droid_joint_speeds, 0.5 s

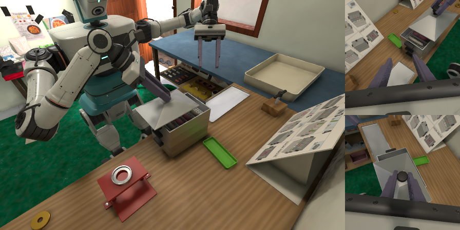R joints 76 24 -48 112 -108 92 23, 482 8 243, 39 51 -77, 80 -60 0, 29. L joints 87 84 -62 115 -68 68 -15, 464 274 252, 47 -53 -71, -75 -66 0, 60. Torso joints 267. Base. Camera 858 -307 600, -54 49 -68, 69 72 -3

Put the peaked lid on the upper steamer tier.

[0.02, -0.20, -0.14, -0.24, -0.15, -0.11, -0.04, 1.00, 0.00, 0.00, 0.00, 0.00, 0.00, 0.00, 0.00, 0.53, 0.000, 0.000, 0.000, 0.000]
